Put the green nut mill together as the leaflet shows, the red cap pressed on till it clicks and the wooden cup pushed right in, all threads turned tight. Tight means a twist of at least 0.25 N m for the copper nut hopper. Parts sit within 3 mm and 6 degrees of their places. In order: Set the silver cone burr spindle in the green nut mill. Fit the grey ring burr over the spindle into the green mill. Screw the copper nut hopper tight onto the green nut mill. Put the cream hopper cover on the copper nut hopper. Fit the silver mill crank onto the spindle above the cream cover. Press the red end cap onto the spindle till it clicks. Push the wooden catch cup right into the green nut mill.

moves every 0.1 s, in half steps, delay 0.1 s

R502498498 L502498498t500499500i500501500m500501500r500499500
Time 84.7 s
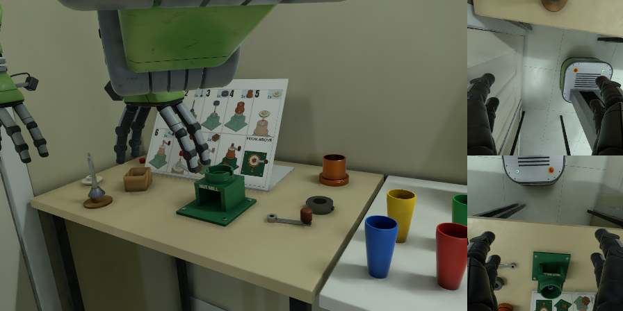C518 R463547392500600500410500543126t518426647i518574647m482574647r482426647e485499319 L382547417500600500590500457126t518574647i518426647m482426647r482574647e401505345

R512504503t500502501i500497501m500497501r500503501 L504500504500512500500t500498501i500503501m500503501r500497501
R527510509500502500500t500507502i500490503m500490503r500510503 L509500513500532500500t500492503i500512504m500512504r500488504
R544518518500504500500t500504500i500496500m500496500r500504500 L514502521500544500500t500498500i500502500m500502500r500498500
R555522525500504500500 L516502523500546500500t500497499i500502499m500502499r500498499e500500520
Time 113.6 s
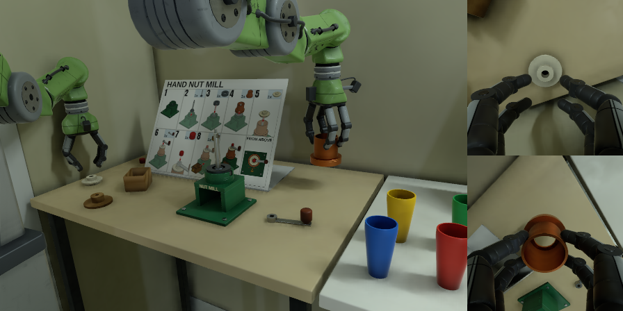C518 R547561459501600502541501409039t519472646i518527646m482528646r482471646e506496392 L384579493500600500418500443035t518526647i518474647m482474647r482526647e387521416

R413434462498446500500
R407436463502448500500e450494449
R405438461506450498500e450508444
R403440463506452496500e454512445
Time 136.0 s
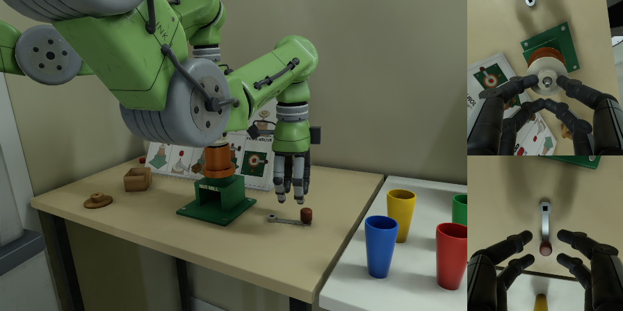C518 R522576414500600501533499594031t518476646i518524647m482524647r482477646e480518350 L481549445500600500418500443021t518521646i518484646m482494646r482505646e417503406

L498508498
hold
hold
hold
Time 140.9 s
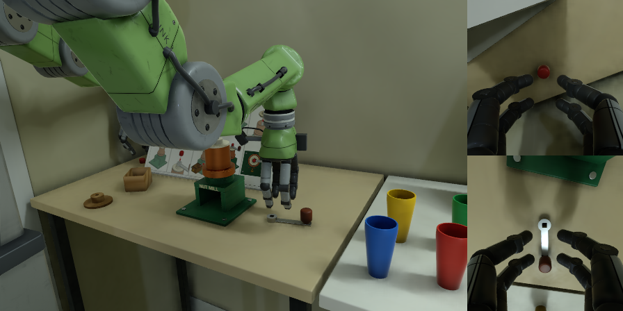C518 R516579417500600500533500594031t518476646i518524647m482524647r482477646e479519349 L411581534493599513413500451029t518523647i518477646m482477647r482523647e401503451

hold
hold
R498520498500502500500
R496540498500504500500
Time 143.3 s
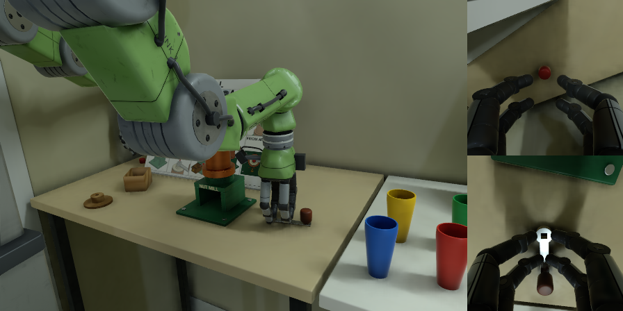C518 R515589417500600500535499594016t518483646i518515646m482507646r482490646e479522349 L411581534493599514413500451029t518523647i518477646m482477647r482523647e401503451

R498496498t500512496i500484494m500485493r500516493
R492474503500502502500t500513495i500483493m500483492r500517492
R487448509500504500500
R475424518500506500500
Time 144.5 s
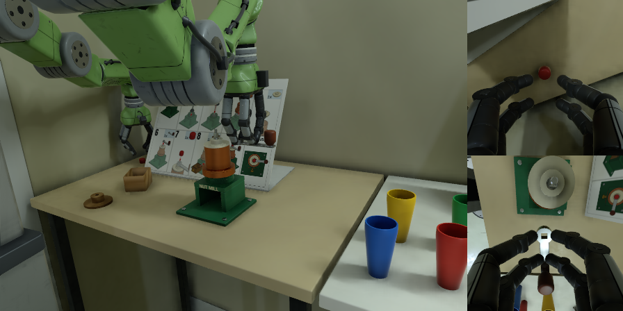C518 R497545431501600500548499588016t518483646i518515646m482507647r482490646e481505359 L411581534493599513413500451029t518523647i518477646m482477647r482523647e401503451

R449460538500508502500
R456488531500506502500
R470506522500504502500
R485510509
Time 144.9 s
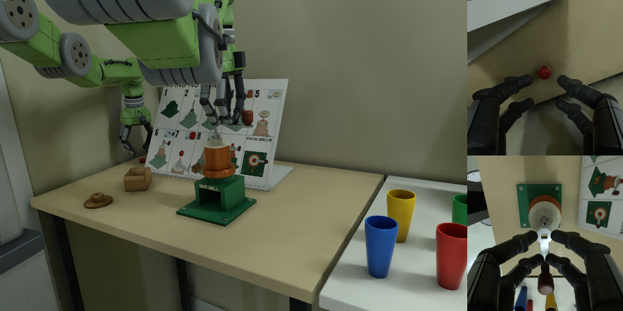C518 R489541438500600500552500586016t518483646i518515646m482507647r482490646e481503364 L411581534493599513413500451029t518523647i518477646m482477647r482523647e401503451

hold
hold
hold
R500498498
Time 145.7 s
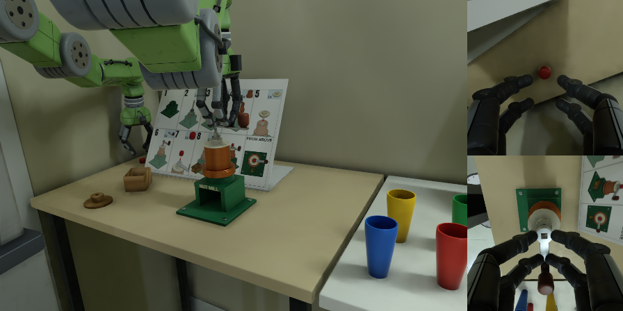C518 R487542439500600500552500585016t518483646i518515646m482507647r482490646e481504366 L411581534493599513413500451029t518523647i518477646m482477647r482523647e401503451

R500508496i500482493m500482491
R500510496
R500510498
R500510498
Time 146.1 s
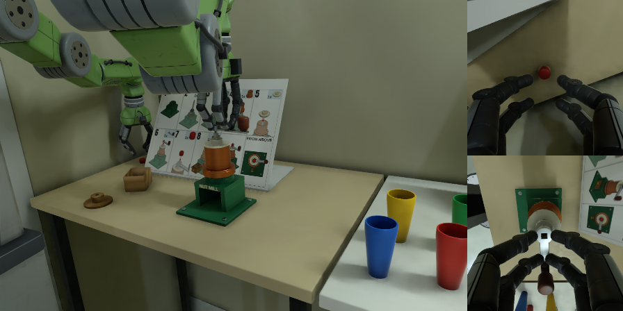C518 R487544439500600500552500585016t518483646i518515646m482507647r482490646e481505366 L411581534493599514413500451029t518523647i518477646m482477647r482523647e401503451

R502510498
R502510498
R500510498
R500510496
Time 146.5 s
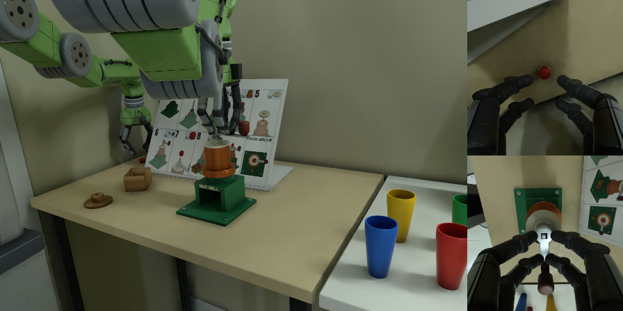C518 R488546439500600500552500585016t518483646i518515646m482507647r482490646e481507366 L411581534493599513413500451029t518523647i518477646m482477647r482523647e401503451

R500510496
hold
hold
hold
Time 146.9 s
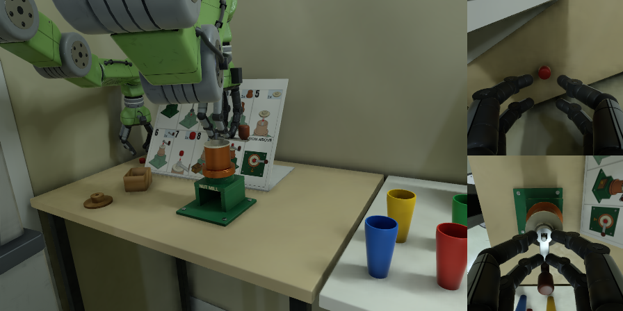C518 R487548439500600500552500585016t518483646i518515646m482507647r482490646e481509365 L411581534493599514413500451029t518523647i518477646m482477647r482523647e401503451

Rt500510496i500486494m500486493r500512494 L500510502
R500498498t500503499i500495498m500495498r500504498 L500524504
Rt500499500i500501500m500501500r500499500 L500530502
Rt500499500i500501500m500502500r500498500 L500526500t500496500i500503500m500503500r500497500
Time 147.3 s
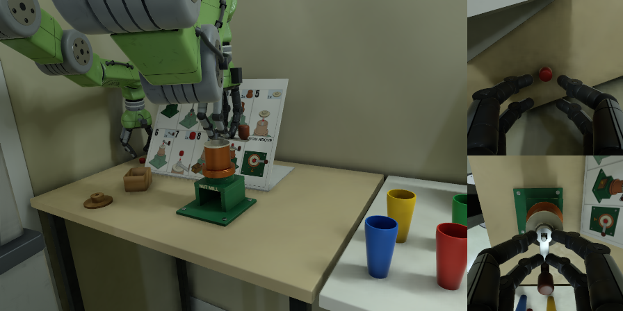C518 R487548439500600500552500585017t518483646i518516647m482507647r482490646e481509365 L411585535493599513413500451029t518523647i518477646m482477647r482523647e401502453

Rt500498500i500502500m500503500r500497500 L500516498t500494500i500505500m500505500r500495500
R502494496t500498500i500502500m500503500r500497500 L500506496t500494500m500505500r500495500
R502474496t500494500i500505500m500507500r500492500 L500500496t500494500i500505500m500505500r500495500
R504454498t500493500i500506500m500514500r500489501 Lt500494500i500505500m500505500r500495500
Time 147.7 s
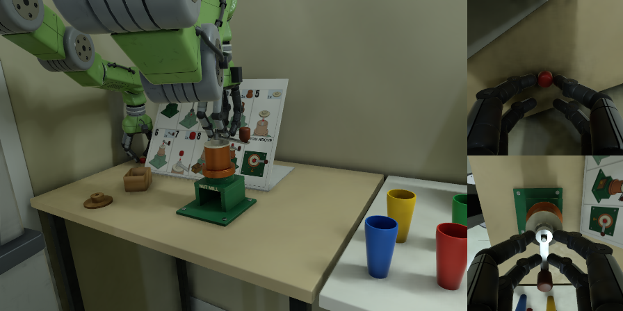C518 R487547439500600500552500585022t518480647i518518647m482510647r482487646e480508365 L411588535493599513413500451019t518516647i518481647m482482647r482518647e402500455

R510450499t500496500 Lt500497500i500502500m500505500r500495500
R520458499t500501500r500494500 Lt500500499i500500499m500505500r500495500
R540472499t500502500r500497500 Li500500499m500505500r500495500
R564484499t500501500 Lm500505500r500495500
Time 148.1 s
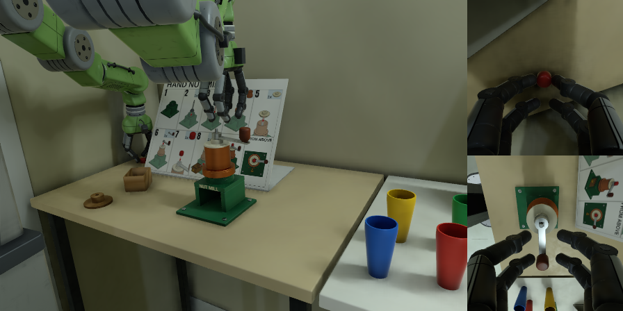C518 R490538439500600500552500585032t518476647i518524647m482523647r482477647e481502366 L411588535493599513413500451017t518515647i518481647m482487647r482513647e402500455

R584496500e521486514 Lm500505500r500495500
R596504499e525492518 Lm500506500r500495500
R596516501e528506520 Lt500499500i500501500m500502499r500498499
R592532499e530516520 Lt500491497i500512496m500511494r500489494
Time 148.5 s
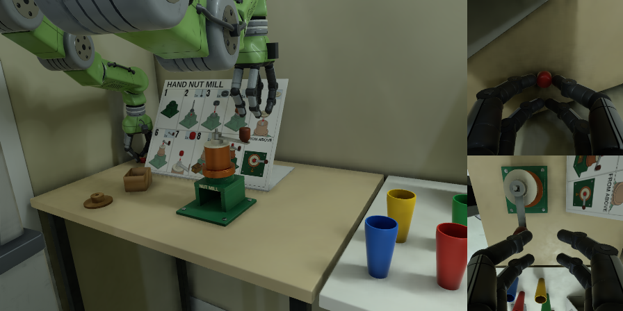C518 R509537439499600500552501585031t518476647i518524647m482524647r482476647e485499369 L411588535493599514413500451018t518515647i518481646m482493647r482507647e402499455

R584546500e527522518 Lt500484493i500523491m500520488r500479488
R576552500 Lt500480490i500529486m500526484r500474484e500492504
R558546500
R540532499 Lr500475485
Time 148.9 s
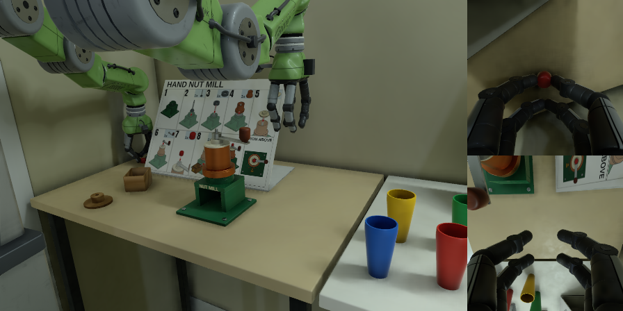C518 R526547440499600499552501585032t518476647i518524647m482524647r482476647e491503373 L411588535493599514413500451013t518513646i518484646m482495645r482505645e402501455

R520518499
Lm500525485
R500498498
hold
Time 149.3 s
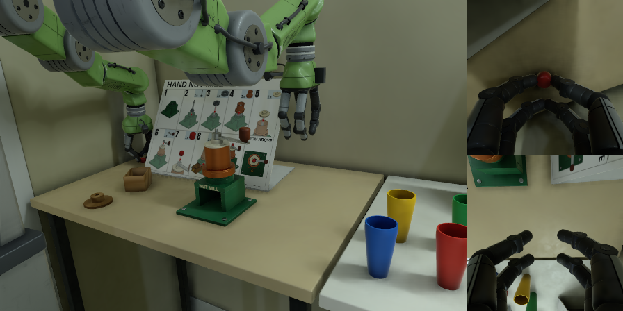C518 R530551440499600500552501585032t518476647i518524647m482524647r482476647e493505374 L411588535493599514413500451013t518513646i518484646m482495645r482505645e402500455

hold
R500500498
L500496496
L498494494
hold
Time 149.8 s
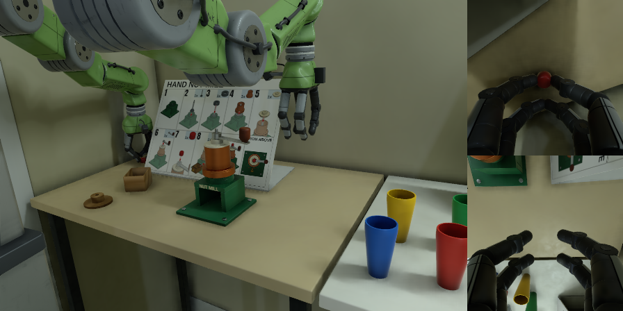C518 R530551440500600500552500585032t518476647i518524647m482524647r482476647e493505374 L411588535493599514413500451013t518513646i518484646m482495645r482505645e402500455

hold
hold
hold
L500470494
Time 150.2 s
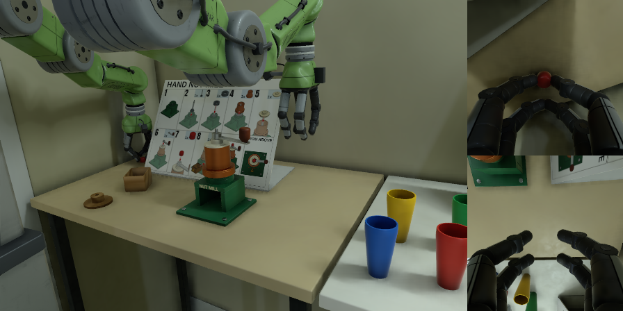C518 R530550440500600500552500585032t518476647i518524647m482524647r482476647e493505374 L411588535493599514413500451013t518513646i518484646m482495645r482505645e401501454

L499438488
L497412480
L496398474
L496390470
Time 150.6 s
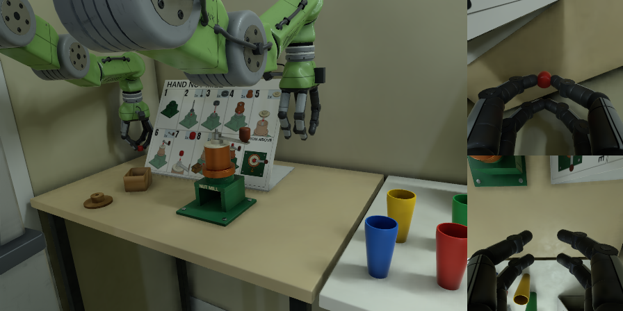C518 R530551440500600500552500585032t518476647i518524647m482524647r482476647e493505374 L411574533493599514413501451013t518513646i518484646m482495645r482505645e400504449

L496390470
L496394472
L496398472
L502418470
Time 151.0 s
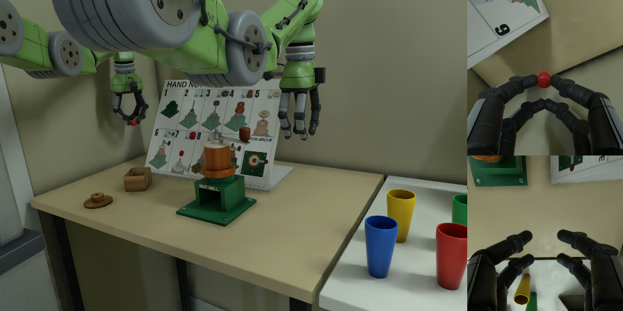C518 R530551440500600500552500585032t518476647i518524647m482524647r482476647e493505374 L410552527493599515413501451013t518513646i518484646m482495645r482505645e399503443

L511440463
L528466446
L543482431
L554492416
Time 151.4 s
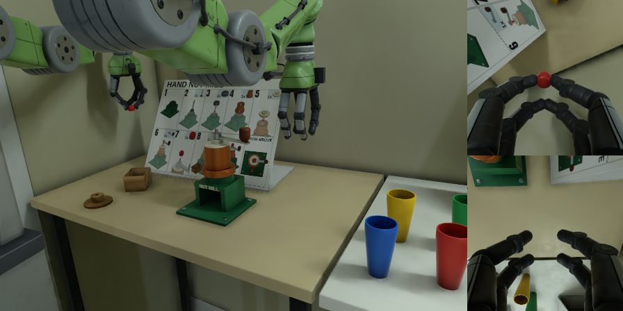C518 R530551440500600500552500585032t518476647i518524647m482524647r482476647e493505374 L415541516493599514413501451013t518513646i518484646m482495645r482505645e401501435

L560492409
L563494405
L563496405
L563496407e510506447
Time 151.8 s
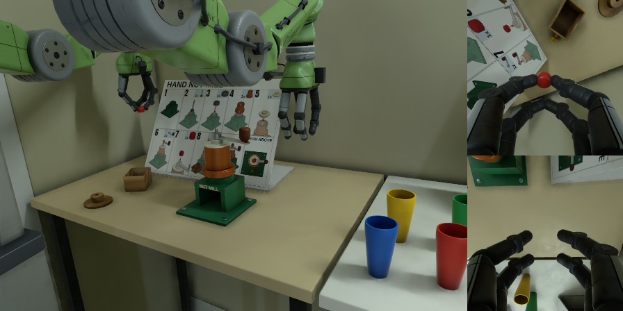C518 R530551440500600500552500585032t518476647i518524647m482524647r482476647e493505374 L426540499492599515413501451013t518513646i518484646m482495645r482505645e403503424

L566496409
L570496413
L572496415
L576496418
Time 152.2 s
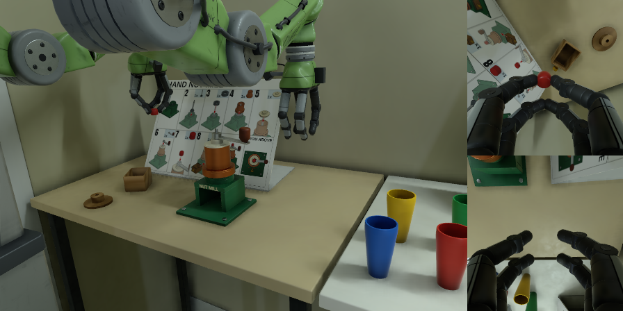C518 R530551440500600500552500585032t518476647i518524647m482524647r482476647e493505374 L442539479492599515413501451013t518513646i518484646m482495645r482505645e405503411

L578496420
L581496422
L581498422
L583496424e531488488
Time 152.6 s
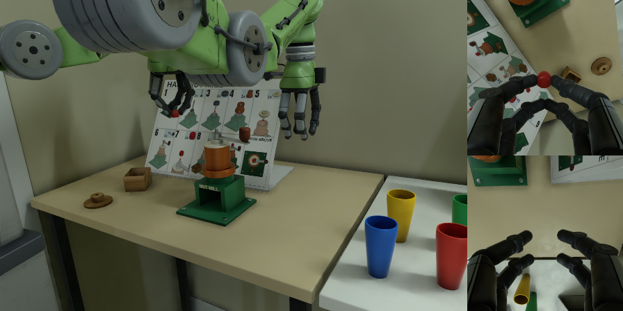C518 R530551440500600500552500585032t518476647i518524647m482524647r482476647e493505374 L457538465492599514413500451013t518513646i518484646m482495645r482505645e407500406

L583496426e535490491
L579496428
L571498431
L554504448
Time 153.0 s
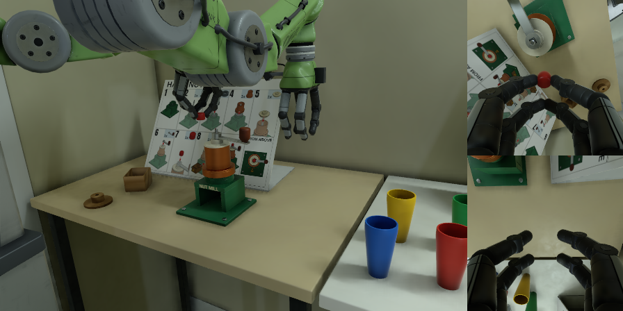C518 R530551440500600500552500585032t518476647i518524647m482524647r482476647e493505374 L474538449492599514413500451013t518513646i518484646m482495645r482505645e414498404

L534512465
L515510483
hold
hold
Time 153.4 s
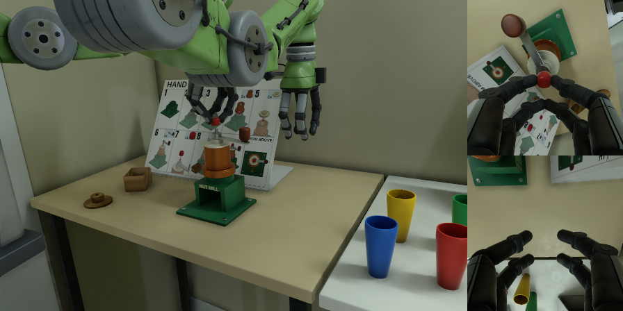C518 R530551440499600500552500585032t518476647i518524647m482524647r482476647e493505374 L481540443492599514413500451013t518513646i518484646m482495645r482505645e418497403

hold
hold
hold
L496500500
hold
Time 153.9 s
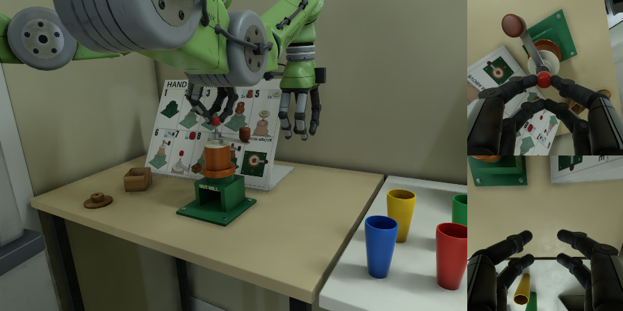C518 R530551440499600500552500585032t518476647i518524647m482524647r482476647e493505374 L481540443493599514413500451013t518513646i518484646m482495645r482505645e418497403

hold
hold
L498500500t500480490i500530484m500527483r500473483
L498504504i500531484m500528483r500472483
L500508504
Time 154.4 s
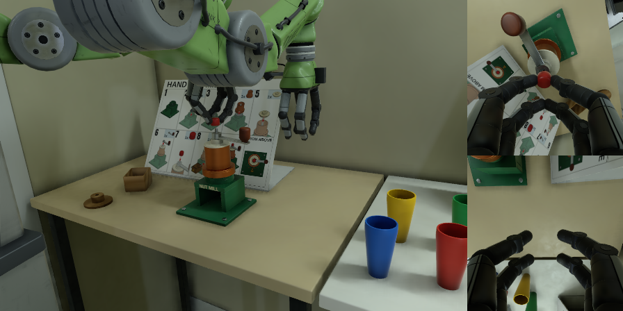C518 R530551440499600500552500585032t518476647i518524647m482524647r482476647e493505374 L481540444492599514413500451013t518513646i518484646m482495645r482505645e418497403

L500508502
L498510498
L498510498
L498510498
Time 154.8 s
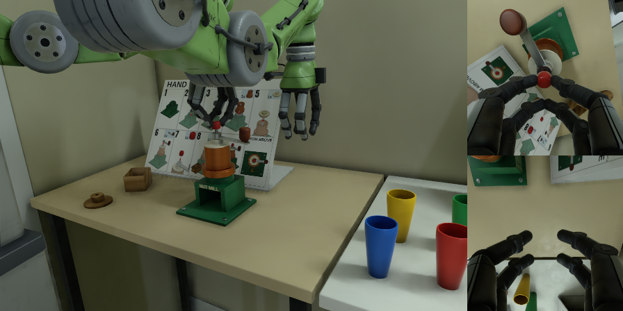C518 R530551440499600500552500585032t518476647i518524647m482524647r482476647e493505374 L481542444492599513413500451013t518513646i518484646m482495645r482505645e418498403

L498508498
L498508498
L498508498
L498508500
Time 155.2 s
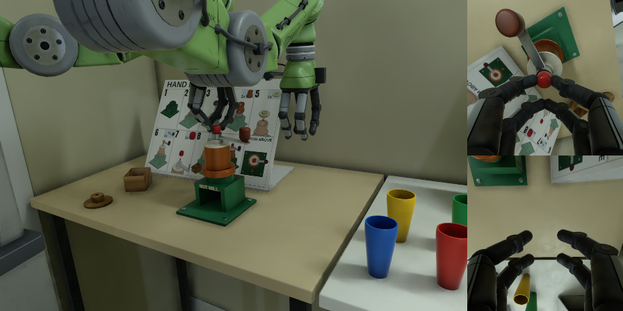C518 R530551440499600500552500585032t518476647i518524647m482524647r482476647e493505374 L481544444493599514413500451013t518513646i518484646m482495645r482505645e418499403

L496510498
L496512498
L496516498
L496516500
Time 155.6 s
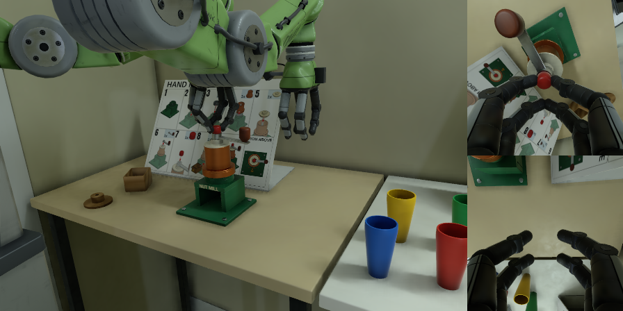C518 R530551440500600500552500585032t518476647i518524647m482524647r482476647e493505374 L481545444493599514413501451013t518513646i518484645m482495645r482505645e418500403

hold
hold
hold
L496506498t500487495i500519492m500518491r500482491
L496500498t500498499i500504499m500503499r500497499
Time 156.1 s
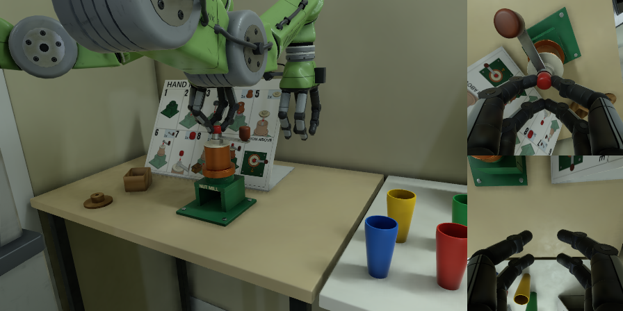C518 R530551440500600500552500585032t518476647i518524647m482524647r482476647e493505374 L481545444494599513413501451012t518513646i518484645m482495645r482505645e418500403

L496500498t500501500i500499500m500499500r500501500
Lt500501500i500499500m500499500r500501500
Lt500502500i500499500m500499499r500501499
L498496498500498500500t500499500i500501500m500501499r500499499
